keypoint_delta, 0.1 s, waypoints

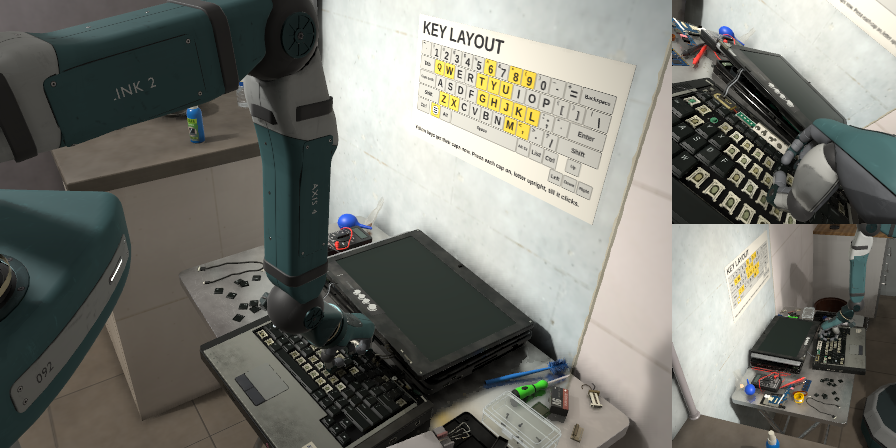R 19 668 669, -4 100 8, 80 -1 60, 5, tips 18 31 107, 18 60 109, 6 44 69. Base. Camera 695, 0 51 86, 100 0 0

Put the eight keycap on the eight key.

R501500499502500504495500499t500500499m500500500 B500500500
